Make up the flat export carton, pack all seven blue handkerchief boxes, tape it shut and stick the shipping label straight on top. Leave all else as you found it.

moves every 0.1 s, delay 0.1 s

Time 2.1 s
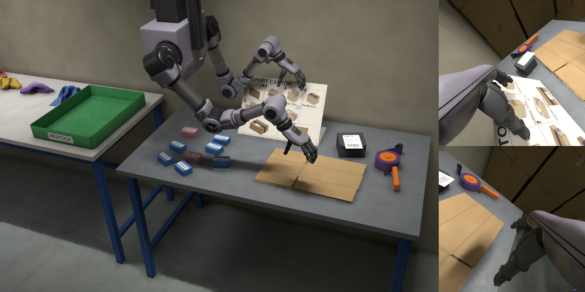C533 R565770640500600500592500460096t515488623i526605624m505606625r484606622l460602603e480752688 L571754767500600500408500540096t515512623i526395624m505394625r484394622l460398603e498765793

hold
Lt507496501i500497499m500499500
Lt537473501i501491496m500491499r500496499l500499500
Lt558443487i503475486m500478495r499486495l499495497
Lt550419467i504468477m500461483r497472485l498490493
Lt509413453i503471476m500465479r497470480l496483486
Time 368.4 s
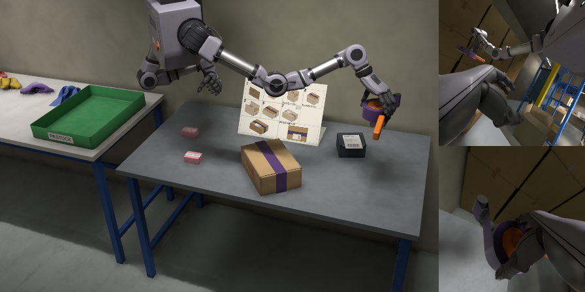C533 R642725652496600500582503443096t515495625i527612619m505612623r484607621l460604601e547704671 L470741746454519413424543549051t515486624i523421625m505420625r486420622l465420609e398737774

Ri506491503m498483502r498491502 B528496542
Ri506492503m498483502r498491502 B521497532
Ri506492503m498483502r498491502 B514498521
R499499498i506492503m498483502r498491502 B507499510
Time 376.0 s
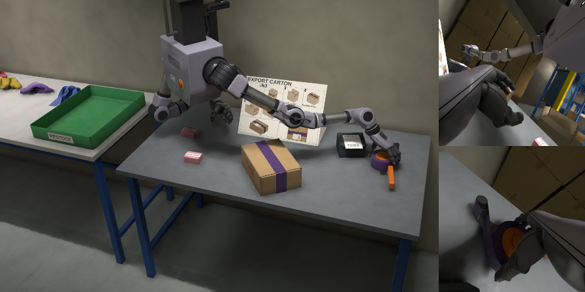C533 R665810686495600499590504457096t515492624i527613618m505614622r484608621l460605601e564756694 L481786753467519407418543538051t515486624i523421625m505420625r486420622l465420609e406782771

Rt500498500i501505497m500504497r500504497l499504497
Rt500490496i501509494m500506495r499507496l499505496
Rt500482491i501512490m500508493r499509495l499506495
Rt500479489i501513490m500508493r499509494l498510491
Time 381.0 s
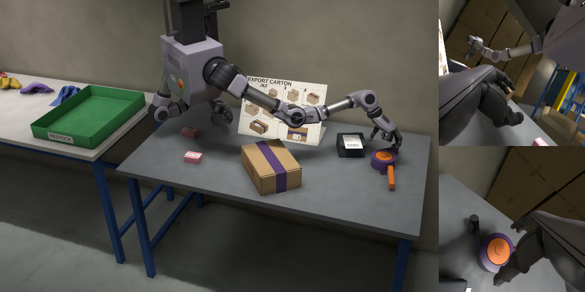C533 R665789686494600499590505457096t515488623i526605624m505606625r489540566l473538561e565754691 L481786753467519407418543538051t515486624i523421625m505420625r486420622l465420609e406782771

R500495500e500496499 L500495500e500495499
R500487500e500487499 L500487500e500487499
R501479500e500480499 L500479500e500480499
R501473500e501477499 L500474500e499478500
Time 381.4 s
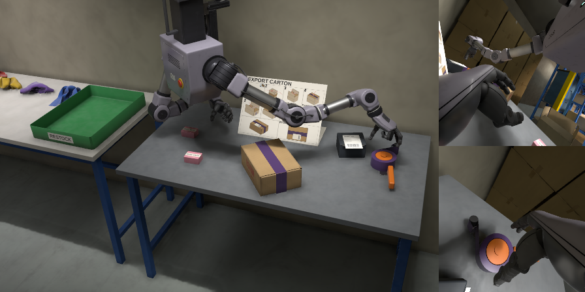C533 R665787686494600499590505457096t515488623i526606624m505606625r489540566l473538560e565751691 L481783753467519407418543538051t515486624i523421625m505420625r486420622l465420609e406779771

R500474500e500478499 L500474500e499478500
R500477500e500479499 L500477500e500478500
R500480500e500479499 L500479500e500478499
R500479500e500479500 L500479500e500478500
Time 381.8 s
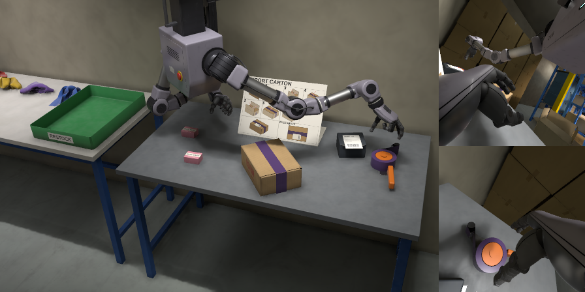C533 R665777685494600499590505457096t515488623i526606624m505606625r489540566l473538560e565742691 L481773753467519407418543538051t515486624i523421625m505420625r486420622l465420609e406771771

R500482500e499480500 L500482500e500479499
R500489500e499485500 L500489500e501483499
hold
hold
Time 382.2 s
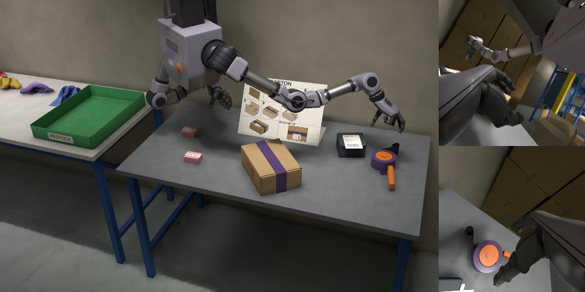C533 R665769685494600499590505457096t515488623i526606624m505606625r489540566l473538560e565734691 L481766753467519407418543538051t515486624i523421625m505420625r486420622l465420609e406762771

hold
hold
hold
B497499502
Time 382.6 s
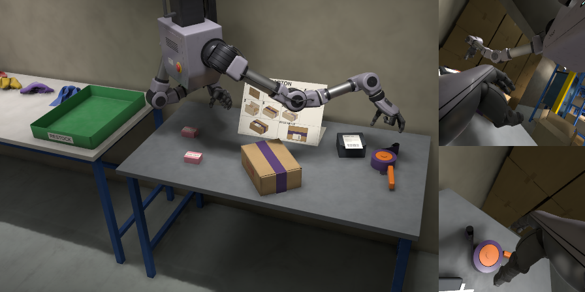C533 R665769685494600499590505457096t515488623i526606624m505606625r489540566l473538560e565734691 L481766753467519407418543538051t515486624i523421625m505420625r486420622l465420609e406762771

B488496506
B476492513
B464488519
B455484525
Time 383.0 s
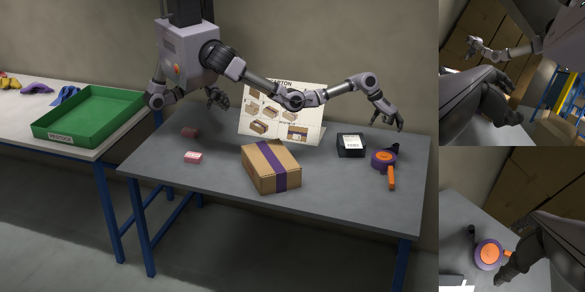C533 R662769686494600499591505459096t515488623i526606624m505606625r489540566l473538560e563734689 L476766749469519407417543536051t515486624i523421625m505420625r486420622l465420609e403762766

B447481530
B441478533
B436477536
B435476536
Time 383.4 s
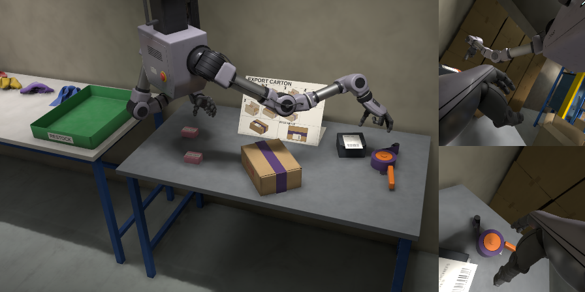C533 R650769685494600498594505467096t515488623i526606624m505606625r489540566l473538560e552734681 L460766732477519404414543529051t515486624i523421625m505420625r486420622l465420609e386762745

B437477535
B440478533
B446481530
B453484526
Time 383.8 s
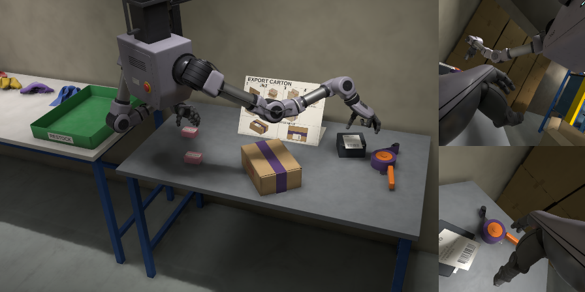C533 R637769683494600497597505476096t515488623i526606624m505606625r489540566l473538560e540734669 L443766711487519403412543520051t515486624i523421625m505420625r486420622l465420609e368762717

R500500501 B464487520
B475491514
B487495508
hold
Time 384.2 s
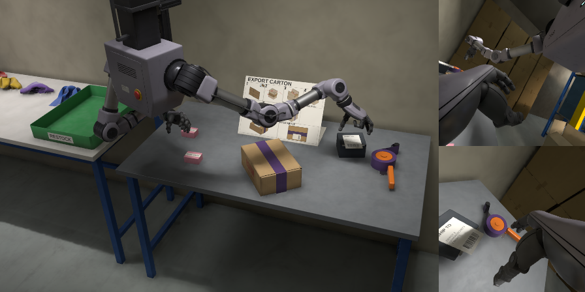C533 R629770681494600497598505482096t515488623i526606624m505606625r489540566l473538560e532734661 L434766698492519402411543515051t515486624i523421625m505420625r486420622l465420609e358762697

hold
L501500501
hold
hold
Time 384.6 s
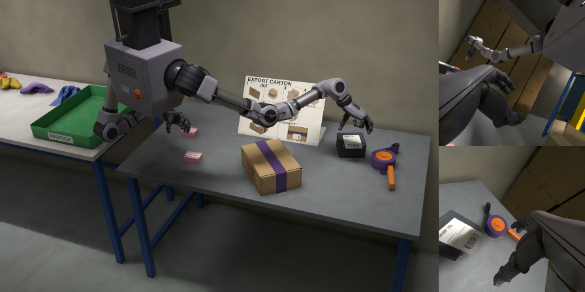C533 R630769682494600497598505482096t515488623i526606624m505606625r489540566l473538560e532734661 L435766699492519402411543515051t515486624i523421625m505420625r486420622l465420609e358762697

hold
hold
R500503500 L500503500
R500509500e500509500 L500509500e500509500
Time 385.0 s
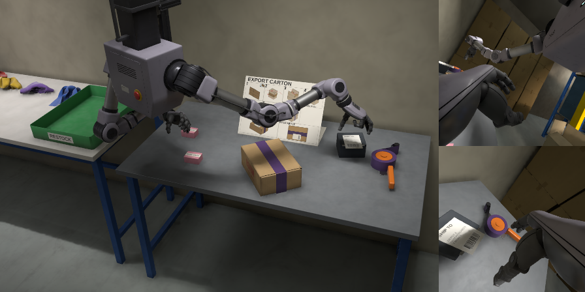C533 R630770682494600497598505482096t515488623i526606624m505606625r489540566l473538560e532734661 L434766699492519402411543515051t515486624i523421625m505420625r486420622l465420609e358762697

R500518500e500518500 L500517500e500518500
R500525500e500524500 L500524500e500524500
R500527500e499524500 L500528500e501523500
R500525500e499523500 L500526500e501522500
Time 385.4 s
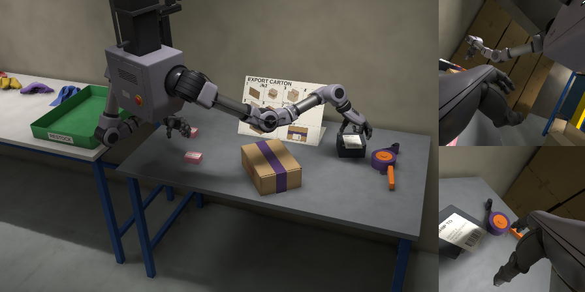C533 R630778682494600497598505482096t515488623i526606624m505606625r489540566l473538560e532740661 L434774699492519402411543515051t515486624i523421625m505420625r486420622l465420609e358768697

R500522500e500522500 L500521500e500521500
R500522500e500522500 L500521500e500522500
R500519500e500522500 L500519500e499522500
R500513500e501518500 L500513500e499519500
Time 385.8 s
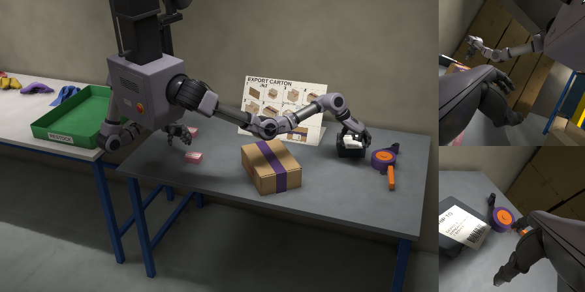C533 R630788682494600497598505482096t515488623i526606624m505606625r489540566l473538560e532751661 L434784699492519402411543515051t515486624i523421625m505420625r486420622l465420609e358779697

L500505500
hold
hold
hold
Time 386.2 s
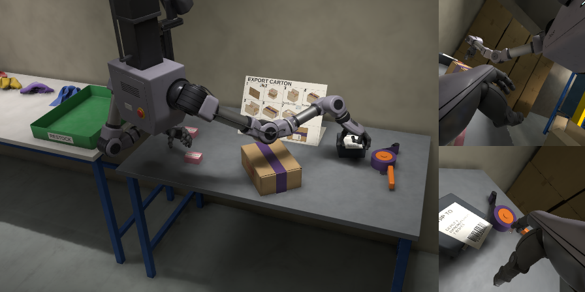C533 R630789682494600497598505482096t515488623i526606624m505606625r489540566l473538560e532754661 L434785699492519402411543515051t515486624i523421625m505420625r486420622l465420609e358782697

hold
R498500500501496501500t500508501i500497501m500497500
R497500501503491502500t500511501i499493501m500494500
R495501501505483504500t500513501i499491501m500491500
R493501502507477505500t499511500i499490500m500490500
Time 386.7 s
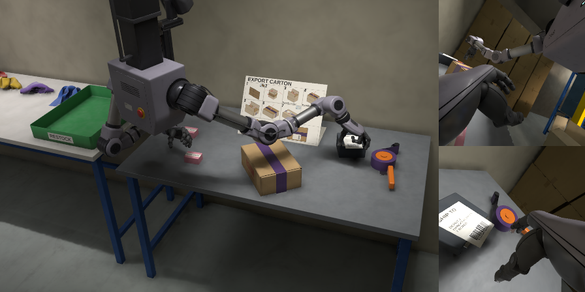C533 R629789682493600499599507488093t516495624i526602625m505603625r489540566l473538560e532754659 L434785699492519402411543515051t515486624i523421625m505420625r486420622l465420609e358782697

R491501504510474504500t499511500i499491500m500489500
R489502505512472502500t500511500i499490500m500489500
R488502505513472499500t500511500i499490500m500489500
R487502506514472497500t500511500i499489500m500489500
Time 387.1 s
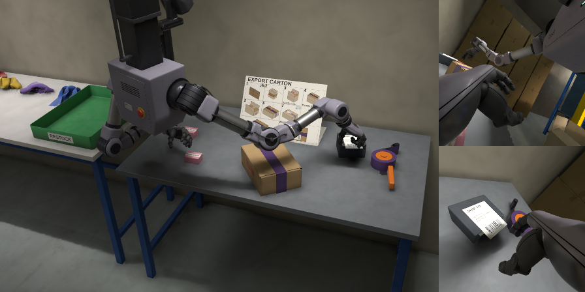C533 R624790685487599508595510529062t515510624i524588626m505588625r489540566l473538560e532756645 L435785699492519402411543515051t515486624i523421625m505420625r486420622l465420609e358782697

R488501506515473494500t500511500i499489500m500489500
R488502505516475491500t500509500i499489500m500489500
R489502504517477487500t500502500i500495500m500495500
R489502503518480484500t500502500i500495500m500495500
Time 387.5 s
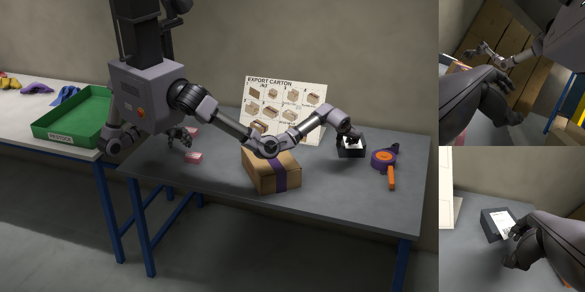C533 R620790687489597521581496559039t515522624i523575626m505576626r489540566l473538560e531757634 L435785699492519402411543515051t515486624i523421625m505420625r486420622l465420609e358782697

R491502501519484482500t500502499m500498499
R493503498519487480500t501514497i499492499m500492498r500500498l500500498
R496503494519491477500t500501500i500498500m500498500r500499500l500500499
R499504490518496475500t500506499i500495499m500496499r500500499
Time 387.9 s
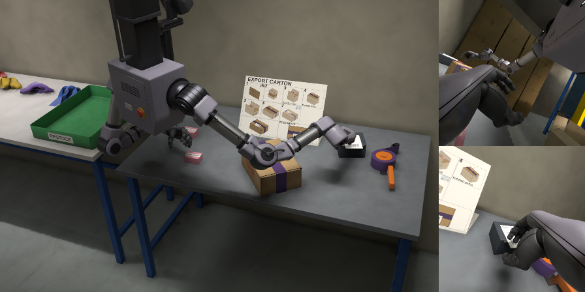C533 R617791689504590544559462571028t515527623i522569625m505570625r489540566l473538559e527757619 L434785699492519402411543515051t515486624i523421625m505420625r486420622l465420609e358782697

R502504485516503476500t500494502i500502500m500502501r500500501l500500501
R504504482513507478500
R505503483509508483500t500495501m500502501
R505502487505507488500
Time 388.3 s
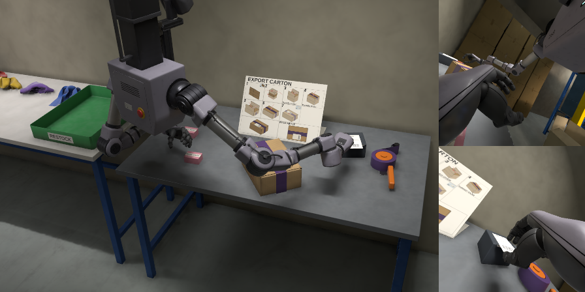C533 R618792684532572562541431559027t515526624i522568625m505569625r489540566l473538559e523754608 L434786699492519402411543515051t515486624i523421625m505420625r486420622l465420609e358782697

R503501493503504494500
hold
hold
R501499501500500500500
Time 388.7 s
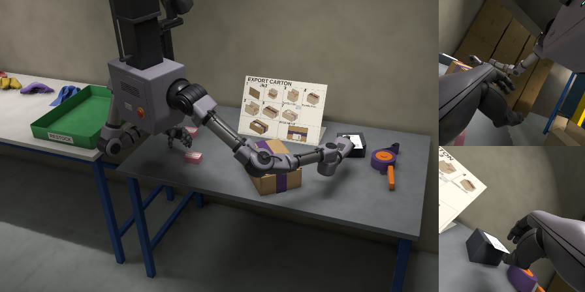C533 R620792681544564563537424553030t515524624i522569625m505569625r489540566l473538560e523754606 L434786699492519402411543515051t515486624i523421625m505420625r486420622l465420609e358782697

hold
R500500500
hold
hold
R503503503
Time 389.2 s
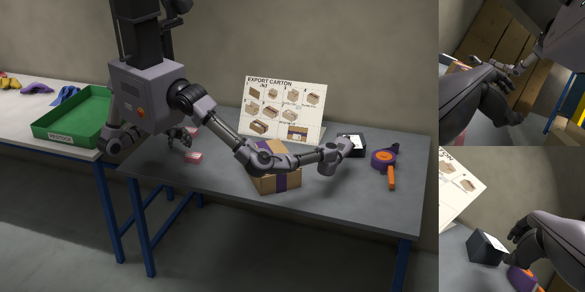C533 R620792681544564563537424553030t515524624i522569625m505569625r489540566l473538560e523754606 L434786699492519402411543515051t515486624i523421625m505420625r486420622l465420609e358782697

R506507508
R509513514
R511516518
R512516518
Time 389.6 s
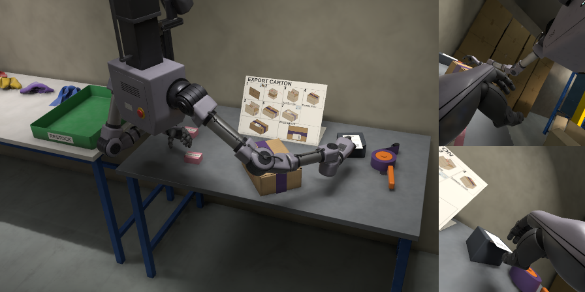C533 R623796685544564563537423553030t515524624i522569625m505569625r489540566l473538560e524756611 L434786699492519402411543515051t515486624i523421625m505420625r486420622l465420609e358782697

R512514518
R511509515
R510505513
R509501512
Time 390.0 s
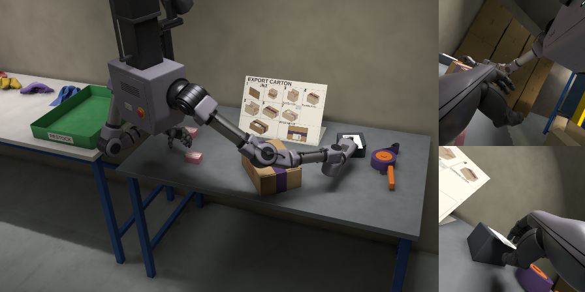C533 R627801692544564563537423553030t515524624i522569625m505569625r489540566l473538560e528758625 L434786699492519402411543515051t515486624i523421625m505420625r486420622l465420609e358782697

R508500511
R506500509
R504500507
R503500504
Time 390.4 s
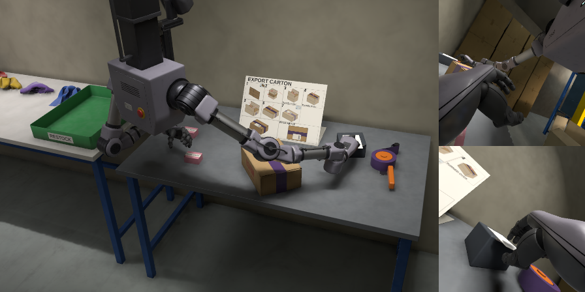C533 R630801696544564563537423553030t515524624i522569625m505569625r489540566l473538560e531757632 L435786699492519402411543515051t515486624i523421625m505420625r486420622l465420609e358782697

hold
hold
Rt500502500m500499500
Rt500506500i500496500m500495500
hold
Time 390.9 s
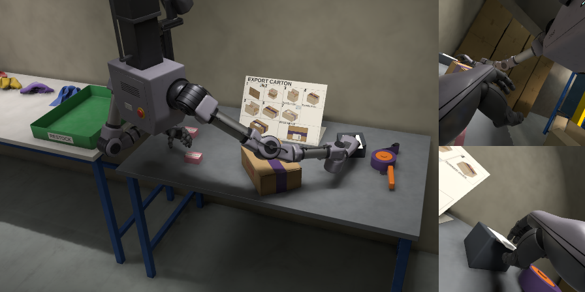C533 R630801697544564563537423553029t515525624i522569625m505569625r489540566l473538560e532756634 L434786699492519402411543515051t515486624i523421625m505420625r486420622l465420609e358782697

Rt500505500i500496500m500495500
Rt500504500i500496500m500495500
Rt500504500i500496500m500495500
Rt500504500i500496500m500495500
